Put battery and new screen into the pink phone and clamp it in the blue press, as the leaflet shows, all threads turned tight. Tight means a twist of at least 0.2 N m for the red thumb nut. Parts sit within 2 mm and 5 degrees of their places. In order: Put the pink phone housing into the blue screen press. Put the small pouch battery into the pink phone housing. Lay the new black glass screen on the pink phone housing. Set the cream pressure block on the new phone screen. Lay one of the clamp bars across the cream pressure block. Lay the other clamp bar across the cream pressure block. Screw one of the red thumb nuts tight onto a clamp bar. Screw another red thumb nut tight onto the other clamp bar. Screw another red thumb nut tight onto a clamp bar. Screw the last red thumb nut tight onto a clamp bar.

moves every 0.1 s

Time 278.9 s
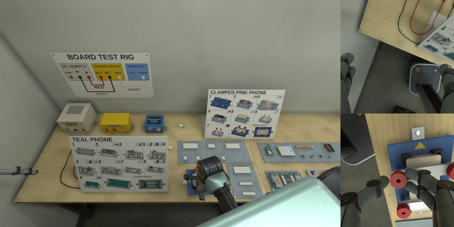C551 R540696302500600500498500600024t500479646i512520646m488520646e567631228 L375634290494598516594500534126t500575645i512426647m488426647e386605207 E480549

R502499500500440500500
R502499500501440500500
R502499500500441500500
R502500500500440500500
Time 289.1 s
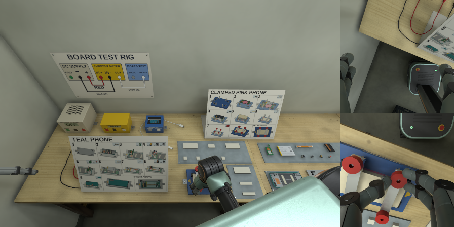C551 R541697303500600500405500469016t500483645i512516646m488517647e568631228 L375634290494598516594500534126t500575645i512426647m488426647e386605207 E480549

R501499499500559500500
R501499498500560500500
R501499498500560500500
R501499499500559500500
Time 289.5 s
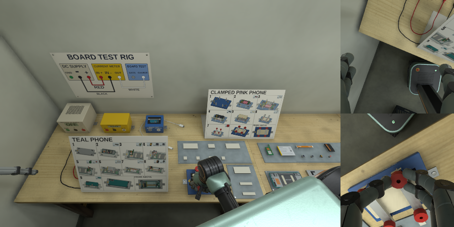C551 R541697302500600500414500552016t500483645i512516646m488517647e567631227 L375634290494598516594500534126t500575645i512426647m488426647e386605207 E480549

R501499499500558500500
R501499499500559500500
R501499499500559500500
R500499499500560500500
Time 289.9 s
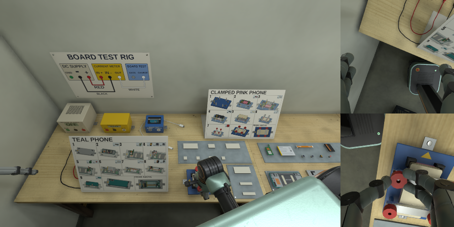C551 R540697302500600500483500598016t500483645i512516646m488517647e567631227 L375634290494598516594500534126t500575645i512426647m488426647e386605207 E480549

R500499499500559501500
R501499499500559501500
R501499500500559500500
R500499500500560500500
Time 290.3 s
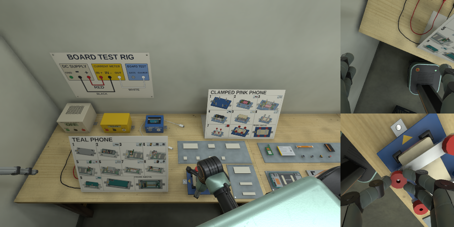C551 R540697302500600500561500579016t500483645i512516646m488516646e567631227 L375634290494598516594500534126t500575645i512426647m488426647e386605207 E480549

R501499500500560500500
R501499500500560500500
R501499500500560500500
R501499500500559500500
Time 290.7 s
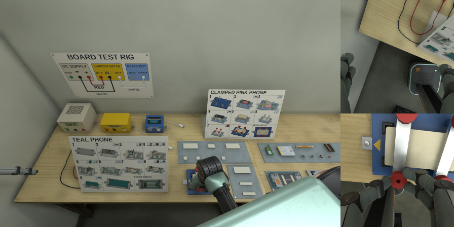C551 R540697303500600500600500505016t500483645i512516646m488516646e566631227 L375634290494598516594500534126t500575645i512426647m488426647e386605207 E480549

R501499500500560501500
R502499500500560501500
R502499500500560500500
R502499500500554500500t500517493i500488495m500486495
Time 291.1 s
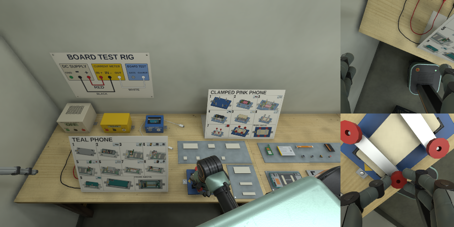C551 R540697303500600500570500429016t500483645i512516646m488516646e567631228 L375634290494598516594500534126t500575645i512426647m488426647e386605207 E480549

R501499500500534500500t500505498i500496499m500496499
R501499499500512500500t500499500i500501500m500501500
Rt500498500i500502500m500502500
Rt500498500i500502500m500502500
Ri500502500
